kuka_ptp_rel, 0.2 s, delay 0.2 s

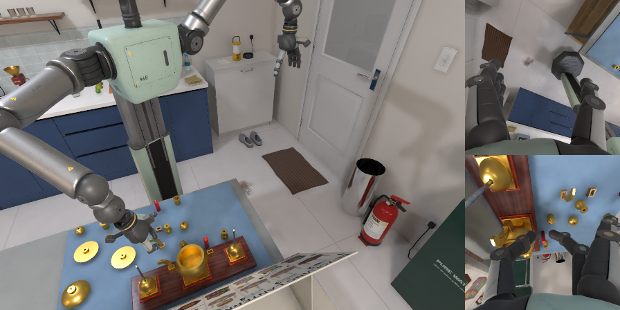R joints 85 62 -113 90 -51 11 -37, 520 -354 175, 7 30 -95, -92 39 6, 20, tips 0 -20 145, 23 95 136, 0 18 147, -23 97 134. L joints -12 137 5 104 -66 41 -149, 455 471 517, 0 0 -100, 0 -100 0, 126, tips 0 76 145, 23 -74 147, 0 -74 147, -23 -74 147. Torso joints 917. Base. Camera 1039 -487 906, -55 55 -63, 73 68 -3

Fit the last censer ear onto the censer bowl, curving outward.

R: PTP_REL {A1 -3.37, A2 1.93, A3 -0.48, A4 3.27, A5 4.03, A6 -2.99, A7 -0.41}
R: GRIP(20.3)
R: SET_index({index_x 0.0, index_y 1.6, index_z -0.9})
R: SET_ring({ring_x 0.0, ring_y 1.1, ring_z -1.4})
